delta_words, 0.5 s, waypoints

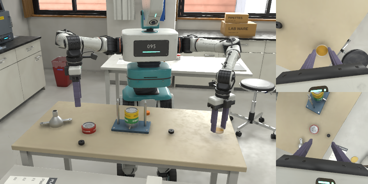R -271 490 1106, 0 100 0, 17 0 -99, 85. L 385 643 1119, 0 100 0, 87 0 49, 53. Base. Camera 693, 0 38 93, 100 0 0

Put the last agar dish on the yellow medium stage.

R right 0 tipaway 0 L left 169 up 91 away 36 close 3 B500500500
